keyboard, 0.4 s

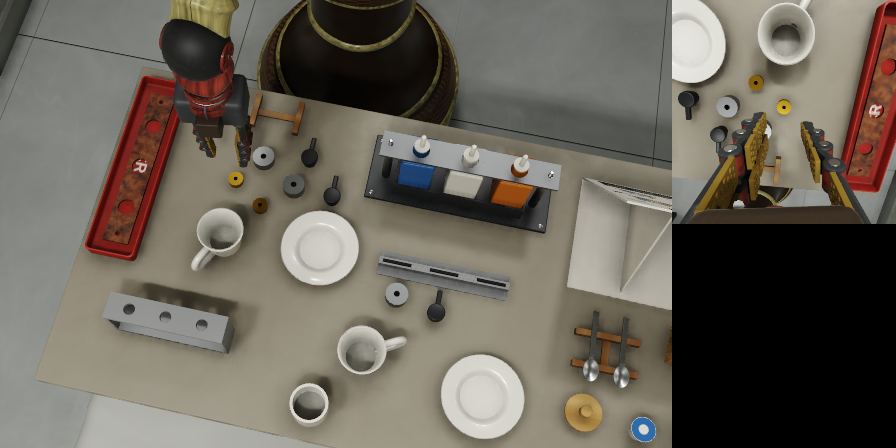R -160 1087 521, 0 100 1, -100 0 6, 37. Camera 1221, 0 94 34, 100 0 0

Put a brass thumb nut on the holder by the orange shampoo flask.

> a1 f52 e7
